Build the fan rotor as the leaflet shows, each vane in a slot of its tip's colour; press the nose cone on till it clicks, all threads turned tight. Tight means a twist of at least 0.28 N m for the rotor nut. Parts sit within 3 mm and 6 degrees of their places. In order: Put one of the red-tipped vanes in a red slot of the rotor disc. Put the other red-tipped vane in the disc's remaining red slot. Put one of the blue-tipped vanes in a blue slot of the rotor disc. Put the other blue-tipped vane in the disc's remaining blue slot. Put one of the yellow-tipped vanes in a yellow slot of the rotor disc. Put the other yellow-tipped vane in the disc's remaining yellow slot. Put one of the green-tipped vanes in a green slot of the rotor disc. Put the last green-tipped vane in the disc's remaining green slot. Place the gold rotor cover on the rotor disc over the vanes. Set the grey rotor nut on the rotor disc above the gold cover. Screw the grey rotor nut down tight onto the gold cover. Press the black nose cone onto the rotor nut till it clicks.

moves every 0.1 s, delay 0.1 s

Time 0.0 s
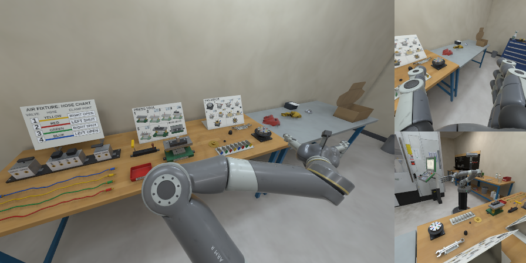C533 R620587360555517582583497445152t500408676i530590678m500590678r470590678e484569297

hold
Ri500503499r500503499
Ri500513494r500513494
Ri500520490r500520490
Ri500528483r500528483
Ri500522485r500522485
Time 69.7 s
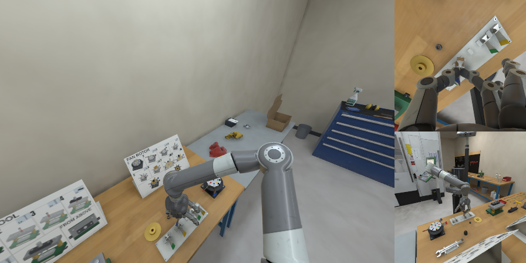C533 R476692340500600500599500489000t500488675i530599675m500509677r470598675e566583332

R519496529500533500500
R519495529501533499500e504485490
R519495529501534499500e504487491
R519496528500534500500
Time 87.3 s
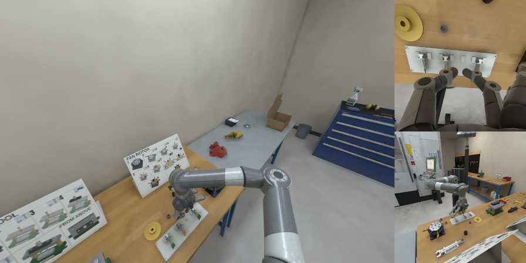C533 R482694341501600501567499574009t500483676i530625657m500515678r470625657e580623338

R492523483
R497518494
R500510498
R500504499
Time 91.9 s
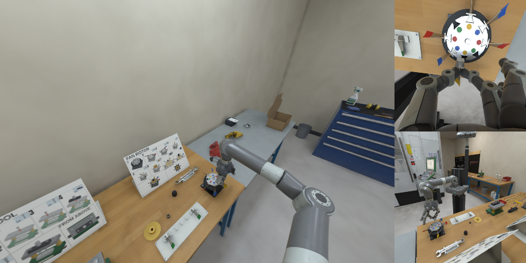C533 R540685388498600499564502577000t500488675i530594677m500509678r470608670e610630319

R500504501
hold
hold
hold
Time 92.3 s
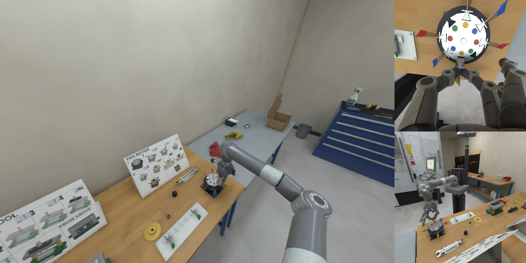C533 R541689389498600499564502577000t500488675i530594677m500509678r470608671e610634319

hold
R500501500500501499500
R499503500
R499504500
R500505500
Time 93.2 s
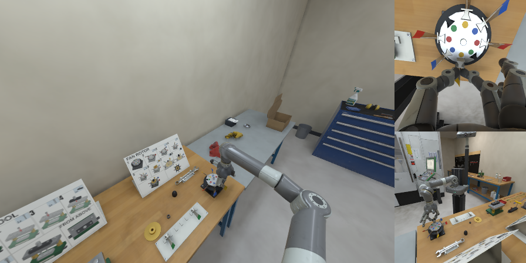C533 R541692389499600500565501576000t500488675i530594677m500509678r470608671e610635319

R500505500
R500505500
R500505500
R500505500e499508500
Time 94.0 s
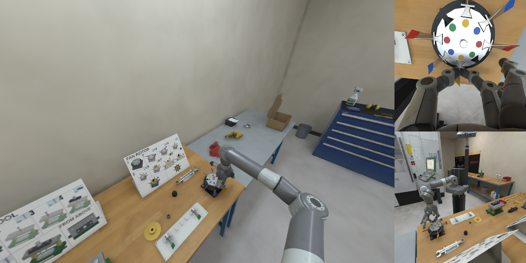C533 R541696389499600500565501576000t500488675i530594677m500509678r470608671e609639319

Rt500512495m500481491
Rt500504498m500493497
Rt500499500m500501500
Rt500498500m500502500
Rt500497500m500503500
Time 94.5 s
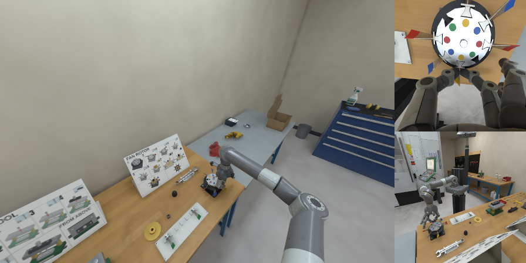C533 R541696389499600500565501576000t500487675i530594677m500510678r470608671e610639319

Rt500497500m500503500
Rt500497500
Rt500499500i500509496m500503500r500505497
R500499500t500499500i500517491r500511492
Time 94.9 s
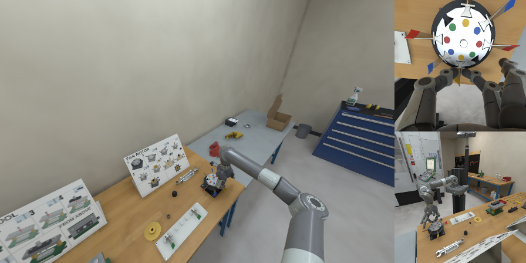C533 R541697389499600500565501576006t500484675i530595676m500513678r470608670e610639319

R500494500i500523486
R499486499i500519487r500507495
R495475495t500499500i500512491r500505495
R489469490i500507494r500506495e499476503
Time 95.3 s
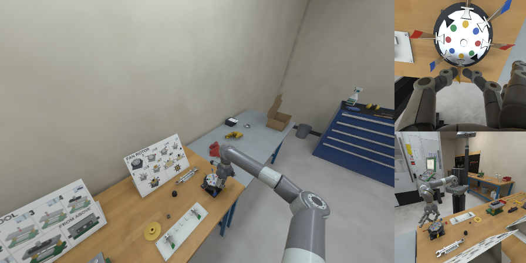C533 R541694389499600500565501576008t500483676i530616664m500515678r470617663e610636319

R479475480i500504496r500507494e498479503
R469487471i500503497e497483503
R464497468e493488506
R462504467e492494507
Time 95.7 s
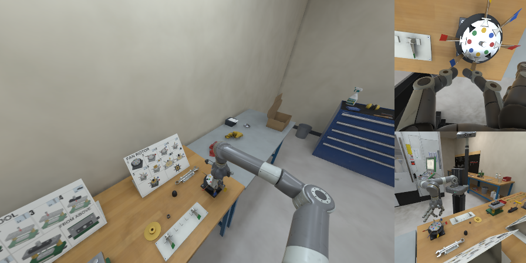C533 R530683379499600500565500576009t500483676i530624658m500515678r470624657e609627320

R463507467e489496509
R464507467500501500500e488497510
R464508466e484497512
R463508466e482497513
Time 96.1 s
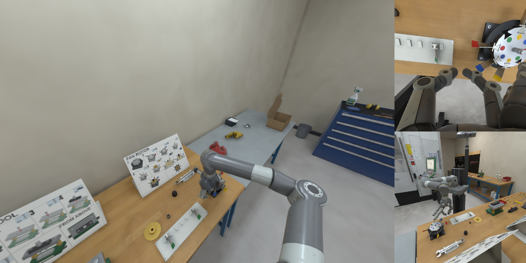C533 R513686364500600501566500575009t500482676i530624657m500515678r470624657e605624324

R463508467e480498514
R464507467e476496515
R464508466e475497515
R464508467e473498515
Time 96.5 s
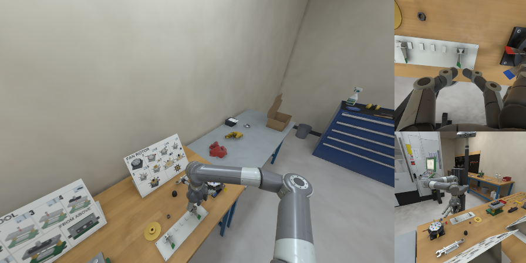C533 R497690349500600501566499575009t500482676i530624657m500515678r470624657e596621330

R464507467499500500500e470498516
R464507467e466499516
R463508467e465498515
R464509466500500501500e462498513
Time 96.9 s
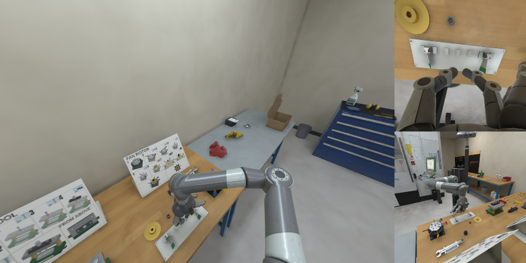C533 R481693334501600500566500575009t500482676i530624657m500515678r470624657e581620337

R466509468e463503512
R469511471e462505509
R477515480e471507506
R486516488e485512504
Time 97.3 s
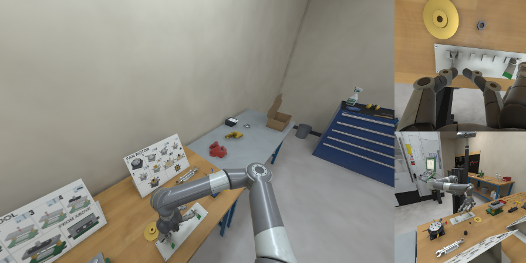C533 R467697321501600500566499575009t500482676i530624657m500515678r470624657e564619343

R495510495e494510501
R500507498e500508500
hold
R500500501
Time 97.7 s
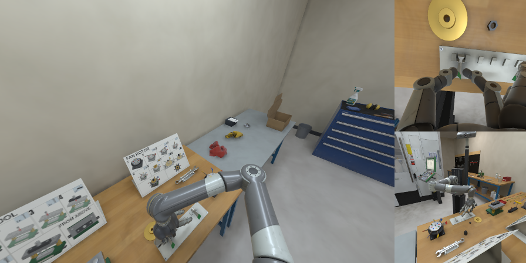C533 R464702319500600500566500575009t500482676i530624657m500515678r470624657e559624344

hold
hold
R500504500
R500509500
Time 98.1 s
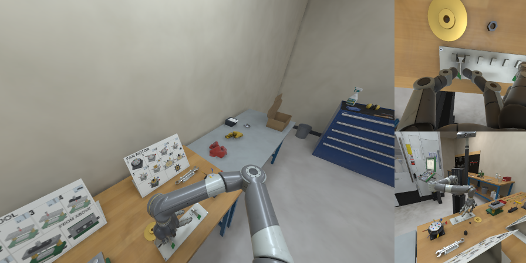C533 R464703319500600500566500575009t500482676i530624657m500515678r470624657e559624344

R500512500500501500500
R500513500
R500510499e500509500
R500505500e498507501
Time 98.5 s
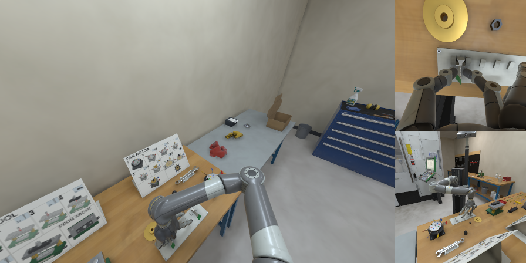C533 R464708319500600500567500575009t500482676i530624657m500515678r470624657e559627344

R500502500
R500500500
hold
hold
Rt500504500m500495500
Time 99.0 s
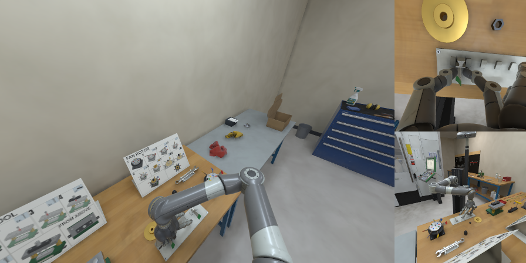C533 R464708319500600500567500575009t500482676i530624657m500515678r470624657e559628344

hold
Rt500504500m500495500
Rt500504500m500495500
Rt500504501m500499500
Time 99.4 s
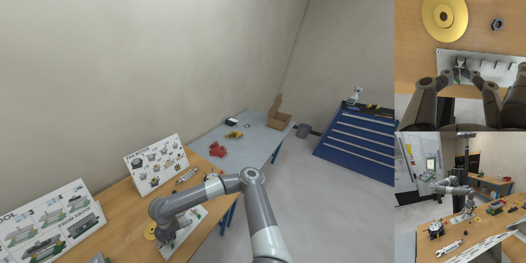C533 R464708319500600500567500575001t500486676i530624657m500511679r470624657e559628344

Rt500502499m500495498
Rt500508496i500495504m500485493r500497502
Rt500513493i500493506m500476488r500493506
R500499500t500515492i500492506m500475486r500490508
R500498500t500516492i500492506m500475486r500492506
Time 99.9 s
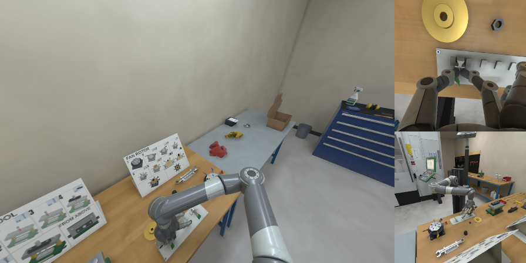C533 R464708319500600500567500575000t500488675i530620660m500509678r470619662e559628344

R500494500i500492506m500475487r500494504
R500488500i500492505
R502479503500501500500i500492505r500501500e502485499
R506469510500503500500i500492505e511480498
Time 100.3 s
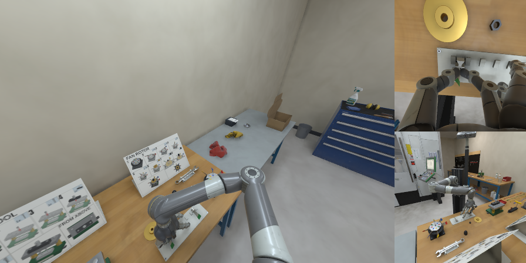C533 R464705319500600500567500575000t500488675i530611667m500508678r470606672e559625344

R512470520500509500500i500492505r500503498e516475495
R518478529500519500500i500492505r500499500e522478493
R520486533499526500500i500492504r500497502e524483492
R519491534499529500500e521483492
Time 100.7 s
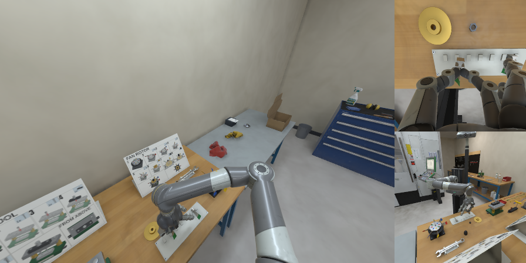C533 R469694327500600500578500563000t500488675i530601673m500508678r470608670e567616342

R519494533500530500500r500496502e519482491
R519494533501530499500i500498501r500499501e517484492
R519495533500530500500e514486492
R519495533500531500500r500499500e515483491
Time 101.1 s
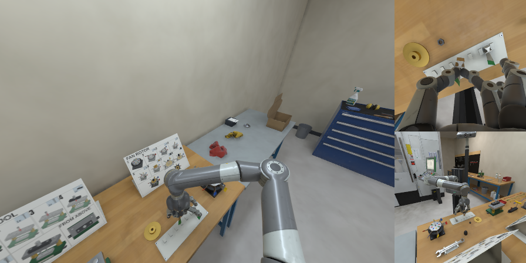C533 R477691342500600500598500522000t500488675i530596676m500508678r470604673e576609338

R520495533501531500500i500499500r500503498e512483491
R519495532501530500500e510486492
R519495532501530500500e508487493
R519495533501530500500e507486493
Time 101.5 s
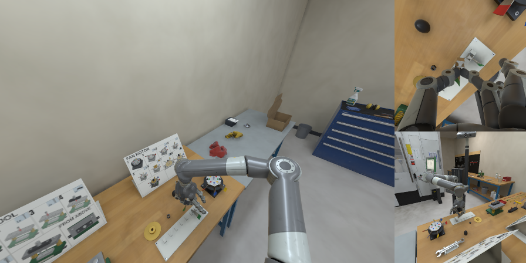C533 R486689357499600500597501474000t500488675i530594676m500508678r470604673e581603334

R519495532500530500500e503486494
R519495532500530500500e501487495
R519495533501530500500e500488496
R519495533501531500500e499488496
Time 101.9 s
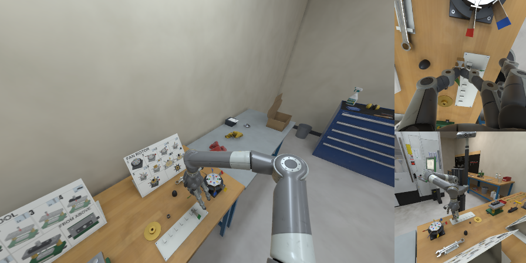C533 R493687369499600500578501437000t500488675i530594676m500508678r470606672e583597332

R519495532501531500500e497489497
R519495532501530499500e495490498
R520496533501527500500e494493500
R520498535501523500500e495499502
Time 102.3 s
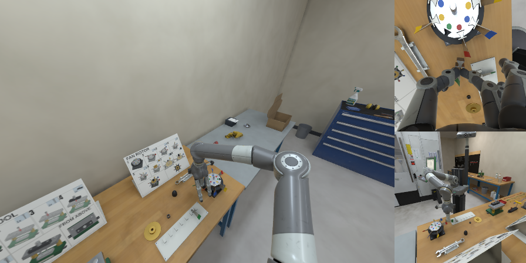C533 R503685386500600501535501406000t500488675i530594676m500508678r470606672e582592331

R518502530500517500500
R513509521500509500500
R507511511
R503508504
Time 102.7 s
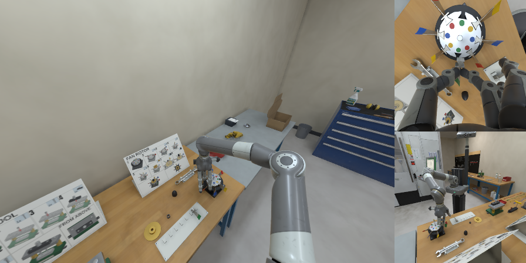C533 R510686399500600501509501400000t500488675i530594676m500508678r470606672e580594332

R500503501
hold
hold
R500500499
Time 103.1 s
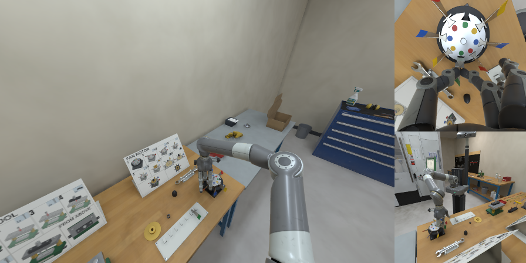C533 R511688400500600501509501400000t500488675i530594676m500508678r470606672e580595333

R500500499500501500500
R500500500
hold
R500500500499499500500
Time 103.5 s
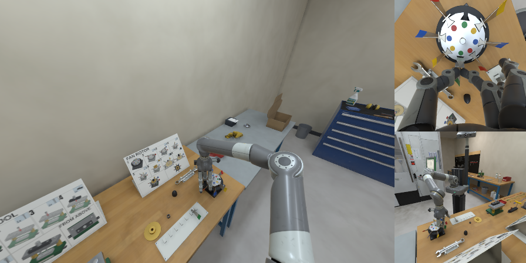C533 R511688400500600501508501400000t500488675i530594676m500508678r470606672e580595332

R501501500498499500500
R501503500498499500500
R500504500
R500504500
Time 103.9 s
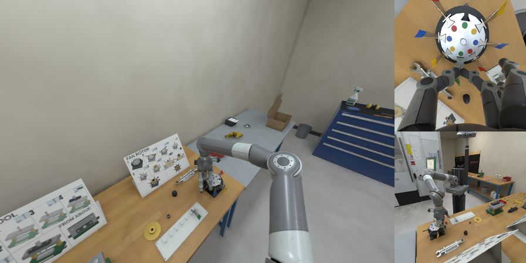C533 R511689400500600499509499400000t500488675i530594676m500508678r470606672e579596333

R500504499
R500505499
R500506500
R500506500
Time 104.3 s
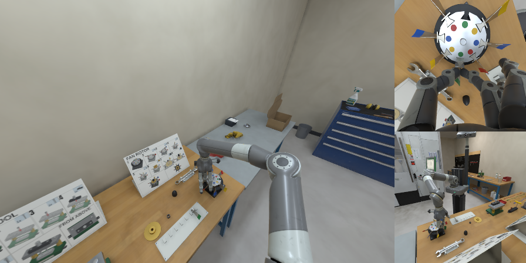C533 R511691400500600499509499400000t500488675i530594676m500508678r470606672e579597333

R501505500
R501505500
R500505500
R500505500e501507502
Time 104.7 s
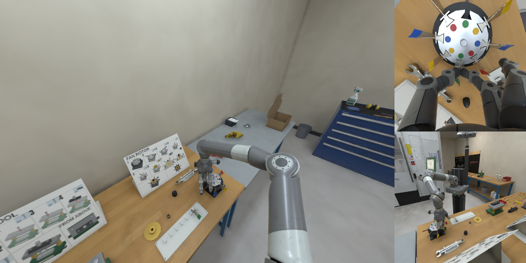C533 R511694400500600499509499400000t500488675i530594676m500508678r470606672e579598334

R500505500
R501504500
hold
R500500499
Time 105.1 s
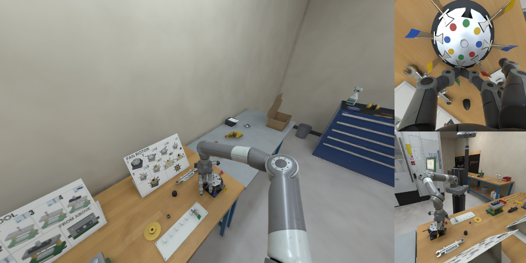C533 R511696400500600499509499400000t500488675i530594676m500508678r470606672e579600334

hold
R500500500
Rt500508497m500487495r500501499
Rt500499500m500499500r500501500
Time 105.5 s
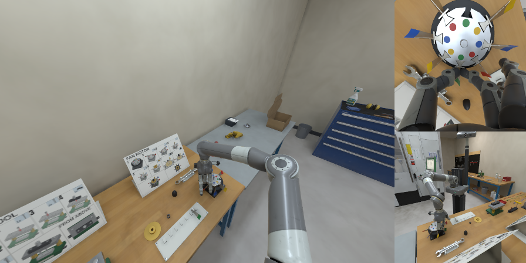C533 R511696400500600499509499400000t500488675i530594676m500508678r470606672e579600334

Rt500498500m500501500r500501500
Rt500497500m500502500
Rm500502499
hold
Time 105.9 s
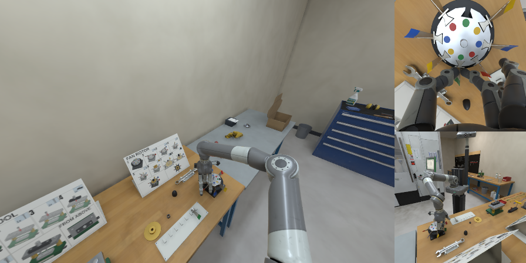C533 R511696400500600499509499400002t500485675i530594676m500511678r470606672e579600334

hold
Ri500507497m500502500r500505497
R500497500i500516491m500503500r500508495
R500491500t500499500i500517491r500513490
R499482497499501500500i500516490r500509493
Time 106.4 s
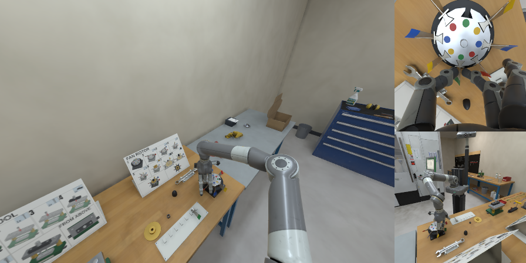C533 R511695400500600499509499400005t500485675i530604671m500513677r470610669e579600334

R498473492499503500500i500514490
R495473483500507500500i500512491r500513489
R491482469500514500500i500509493r500511491e505474487
R489494460500519500500r500510491e504475486
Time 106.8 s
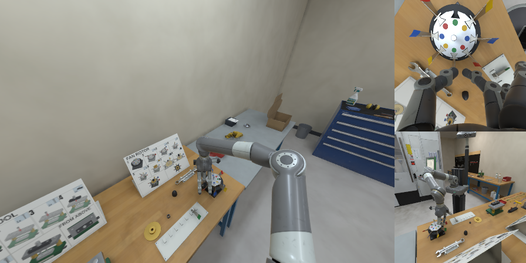C533 R509685394500600499501499400007t500484676i530622659m500514677r470617663e579592331

R488503459500520500500r500505496e500476487
R488508459500521500500r500503497e497478489
R487510458500521500500e495479490
R488512458499521500500e492480491
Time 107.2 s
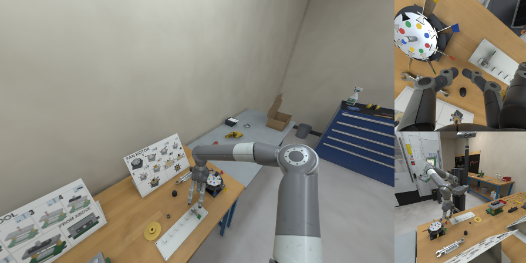C533 R504686376500600500469500405007t500484675i530625657m500514677r470623658e580580325

R488513459499521500500e489481492
R489516462500520500500e488485495
R489520466500517501500
R492522474499513501500
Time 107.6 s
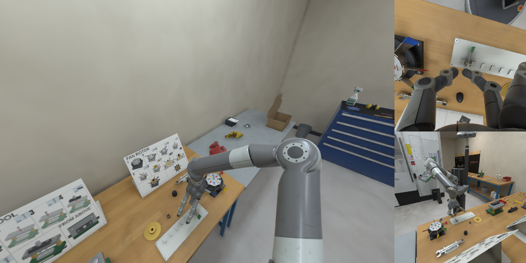C533 R499692360501600501444501417007t500484675i530625657m500514677r470625657e575572322

R496522485499507500500
R499517495
R500510499
R500504500
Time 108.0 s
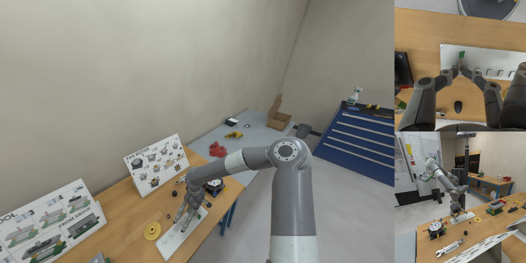C533 R497701353500600500434500425007t500484675i530625657m500514677r470625657e570572324

hold
R500500500
hold
hold
R500505500
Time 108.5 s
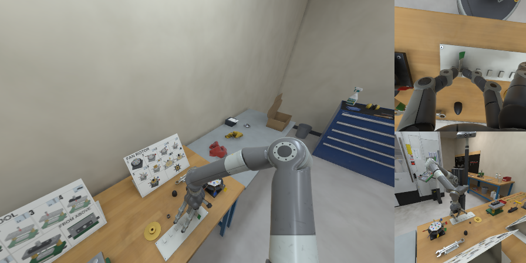C533 R497702353500600500434500425007t500484675i530625657m500514677r470625657e570573324

R500510500
R500513500
R500513500e500511507
R500509500e501508505
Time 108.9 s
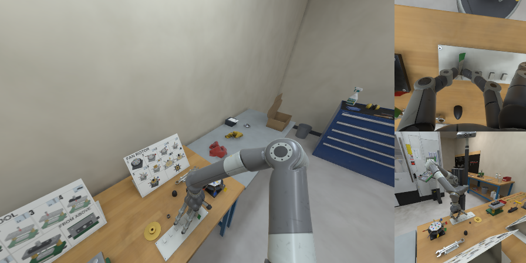C533 R497707353500600500434500425007t500484675i530625657m500514677r470625657e569575326

R501505500
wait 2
R500500500
hold
Rt500503500m500497500
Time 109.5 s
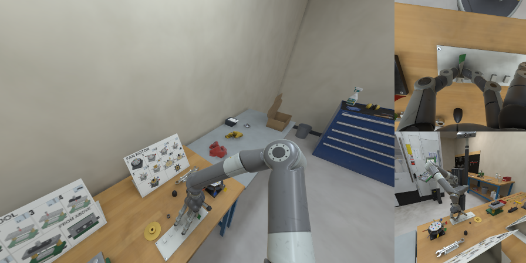C533 R497709353500600500434500425007t500484675i530625657m500514677r470625657e570577327

Rt500504500
Rm500496500
Rt500504500m500496500
Rt500499500
Rt500503499m500496498r500499501
Rt500509496i500496503m500486494r500494505
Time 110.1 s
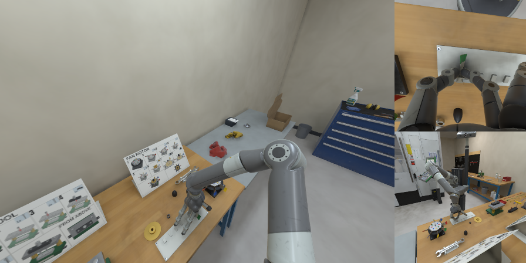C533 R497709353500600500434500425001t500487676i530625657m500511678r470625657e570577327

Rt500516493i500492506m500478489r500493506
Rt500516492i500492506m500477488r500492506
R500498500t500516492i500492506m500477488r500492506
R500496500i500492506r500492506
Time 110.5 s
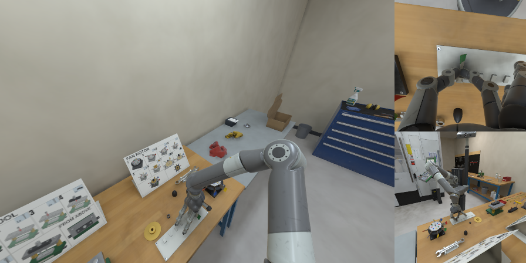C533 R497709353500600500434500425000t500488675i530618662m500509677r470618662e570577327

R500491500i500492505r500492505
R501484500i500492505r500492505
R504472503500498500500i500492505r500492505
R509463509500496501500i500492505r500492505e516486484
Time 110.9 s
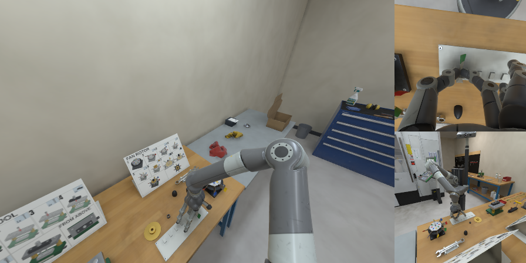C533 R497705353500600500434500425000t500489675i530608669m500509677r470608669e570574325

R518466519499492501500i500492505r500492505e526496486
R527475527498487501500i500492504r500492504e530507491
R532484532497484502500
R534489534497483502500
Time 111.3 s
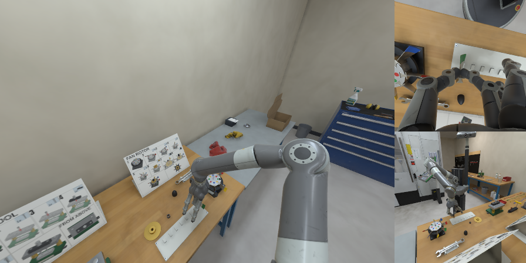C533 R505690360499600499444499417000t500489675i530599675m500509677r470599675e580572319

R535493535497483501500i500498501r500497501
R534495535497482501500e520525504
R534495535497483501500e518526505
R535495535498483500500e512523506
